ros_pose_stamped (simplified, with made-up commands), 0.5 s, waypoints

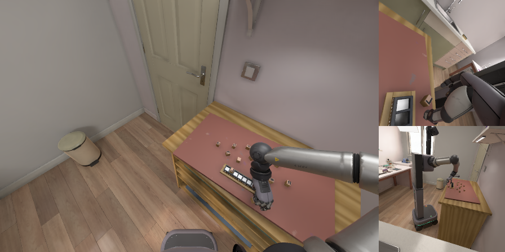R 265 -267 923, 0 0 -100, -99 -12 0, 39, tips 13 4 104, 13 75 105, 6 36 62, -9 34 56. Base. Head 0 48. Camera 129 -3 1489, 67 0 -74, 0 -100 0
pose: {position: {x: 0.2651, y: -0.2665, z: 0.9230}, orientation: {x: 0.750, y: -0.662, z: 0.002, w: 0.001}}
gripper: {position: 0.0391}
thumb: {thumb_x: 0.0127, thumb_y: 0.0037, thumb_z: 0.1042}
index: {index_x: 0.0126, index_y: 0.0746, index_z: 0.1052}
middle: {middle_x: 0.0055, middle_y: 0.0361, middle_z: 0.0618}
ring: {ring_x: -0.0086, ring_y: 0.0339, ring_z: 0.0556}
base: {forward: 0.0000, left: 0.0000, turn_left: 0.000}
head: {pan: 0.000, tilt: 0.837}

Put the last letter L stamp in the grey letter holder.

pose: {position: {x: 0.2653, y: -0.2665, z: 0.9073}, orientation: {x: 0.748, y: -0.664, z: 0.001, w: 0.001}}
gripper: {position: 0.0199}
thumb: {thumb_x: 0.0127, thumb_y: 0.0175, thumb_z: 0.1042}
index: {index_x: 0.0126, index_y: 0.0614, index_z: 0.1053}
middle: {middle_x: 0.0055, middle_y: 0.0361, middle_z: 0.0619}
ring: {ring_x: -0.0086, ring_y: 0.0339, ring_z: 0.0557}
base: {forward: 0.0000, left: 0.0002, turn_left: 0.000}
